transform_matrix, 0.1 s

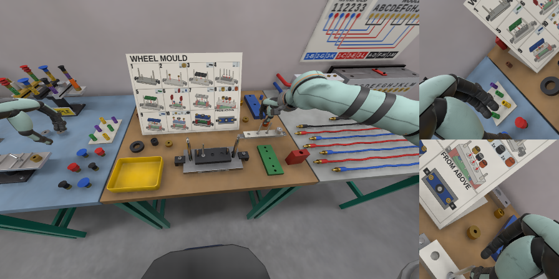R 563 -263 944, 0 0 -100, 99 17 0, 6, tips 13 26 105, 13 53 105, 5 37 62. L 436 331 1054, 0 0 -100, -100 0 0, 30, tips 13 -18 105, 20 -60 105, 6 -61 106. Base. Head -6 39. Camera 179 -8 1303, 64 -8 -77, -10 -99 2
right matrix: -0.169 0.986 0.002 0.563 0.986 0.169 0.004 -0.263 0.003 0.003 -1.000 0.944; gripper: 0.006; thumb: 0.013 0.026 0.105; index: 0.013 0.053 0.105; middle: 0.005 0.037 0.062
left matrix: -0.001 -1.000 -0.001 0.436 -1.000 0.001 0.001 0.331 -0.001 0.001 -1.000 1.054; gripper: 0.030; thumb: 0.013 -0.018 0.105; index: 0.020 -0.060 0.105; middle: 0.006 -0.061 0.106
base: 0.000 0.000 0.000
head: -0.101 0.676

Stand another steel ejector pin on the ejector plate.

right matrix: -0.168 0.986 0.002 0.563 0.986 0.168 0.004 -0.263 0.003 0.003 -1.000 0.939; index: 0.012 0.052 0.105; middle: 0.005 0.037 0.063
left matrix: -0.001 -1.000 0.000 0.436 -1.000 0.001 0.000 0.331 0.000 0.000 -1.000 1.054; index: 0.020 -0.059 0.105; middle: 0.006 -0.060 0.106
head: -0.099 0.676
